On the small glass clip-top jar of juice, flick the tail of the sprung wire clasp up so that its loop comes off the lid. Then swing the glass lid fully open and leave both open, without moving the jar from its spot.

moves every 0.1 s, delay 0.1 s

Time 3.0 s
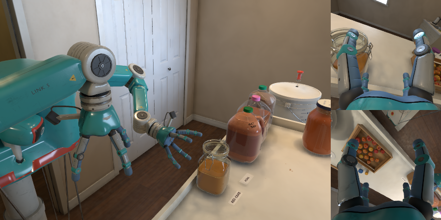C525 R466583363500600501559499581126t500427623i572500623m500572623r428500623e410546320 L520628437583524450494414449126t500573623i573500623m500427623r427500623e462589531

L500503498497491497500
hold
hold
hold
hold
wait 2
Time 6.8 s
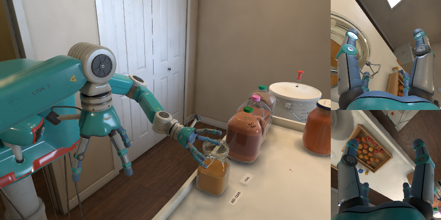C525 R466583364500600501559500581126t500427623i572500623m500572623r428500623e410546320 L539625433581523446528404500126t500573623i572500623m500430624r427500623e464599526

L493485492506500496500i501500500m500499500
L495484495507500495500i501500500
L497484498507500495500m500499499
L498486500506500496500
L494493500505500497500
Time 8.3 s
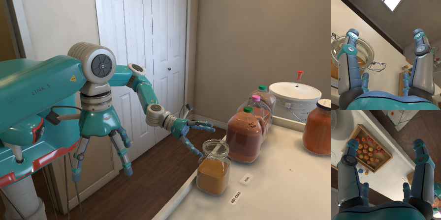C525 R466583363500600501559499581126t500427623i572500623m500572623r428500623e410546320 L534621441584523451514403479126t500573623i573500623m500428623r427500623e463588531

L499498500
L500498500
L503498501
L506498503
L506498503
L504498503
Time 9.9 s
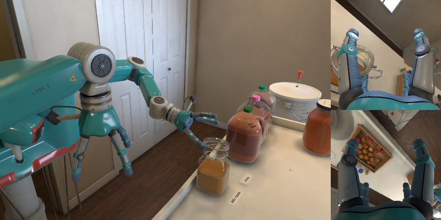C525 R466583363500600501559499581126t500427623i572500623m500572623r428500623e410546320 L538612442584523451514403480126t500573623i573500623m500426622r427500623e465579532

L511482511m500503502
L513482513m500503501
L512481514m500503501
L511480516
L511482517
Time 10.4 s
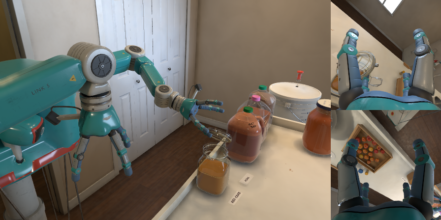C525 R466583363500600501559499581126t500427623i572500623m500572623r428500623e410546320 L544601450584523451514403479126t500573623i573500623m500428624r427500623e463564534

L512484518m500501500
L512488519
L512491520m500499499
L512494520
L512497519m500498499
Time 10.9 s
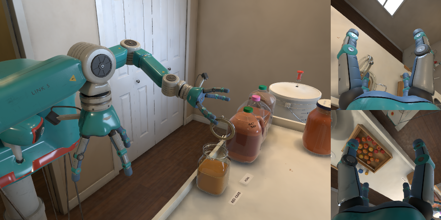C525 R466583363500600501559499581126t500427623i572500623m500572623r428500623e410546320 L551595459584523451514403479126t500573623i573500623m500429624r427500623e459561536

L511499518
L510501516
L506501510
hold
hold
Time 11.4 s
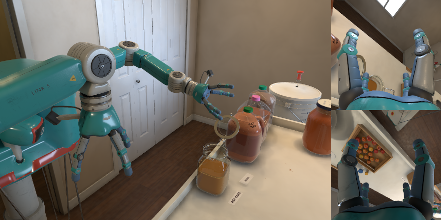C525 R466583364500600501559499581126t500427623i572500623m500572623r428500623e410546320 L556596468584523451514403479126t500573623i573500623m500428623r427500623e458563537

hold
hold
L496485495500498500500
L492471490499495500500
L490463485500491500500e502480496
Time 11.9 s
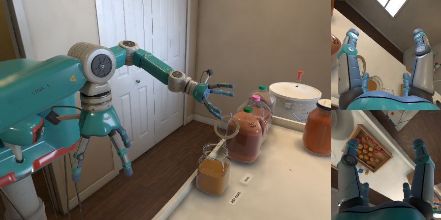C525 R466583364500600501559500581126t500427623i572500623m500572623r428500623e410546320 L556593467585523452514403480126t500573623i573500623m500428623r427500623e458560537

L489459484500488500500e504488495
L489457484500487500500e508492493
L489458485500487501500e511490491
L491463487500489500500
L493473491501492500500
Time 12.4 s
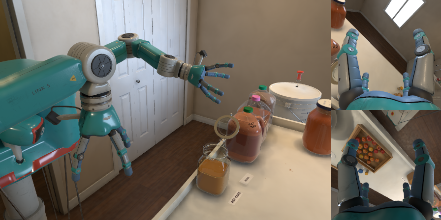C525 R466583364500600501559499581126t500427623i572500623m500572623r428500623e410546320 L550569458594523473519403484126t500573623i573500623m500428623r427500623e462551532

L496484496500495500500
hold
hold
hold
hold
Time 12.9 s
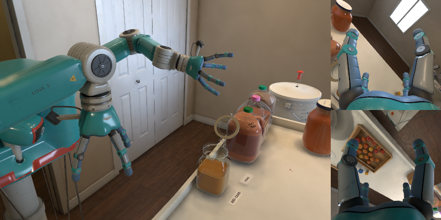C525 R466583364500600501559499581126t500427623i572500623m500572623r428500623e410546320 L549564457595523479520403485126t500573623i573500623m500428623r427500623e464549531

hold
hold
hold
hold
hold
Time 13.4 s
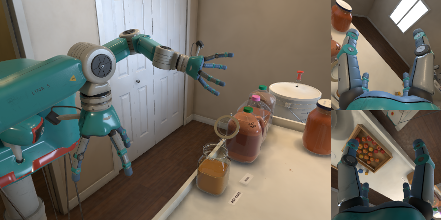C525 R466583363500600501559499581126t500427623i572500623m500572623r428500623e410546320 L549564457595523479520403485126t500573623i573500623m500428623r427500623e464549531

hold
hold
hold
hold
hold
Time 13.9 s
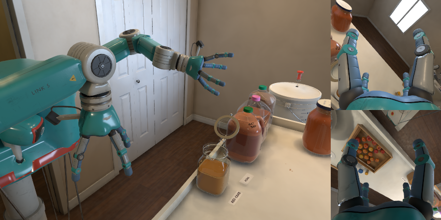C525 R466583363500600501559499581126t500427623i572500623m500572623r428500623e410546320 L549564457595523479520403485126t500573623i573500623m500428623r427500623e463549531

done
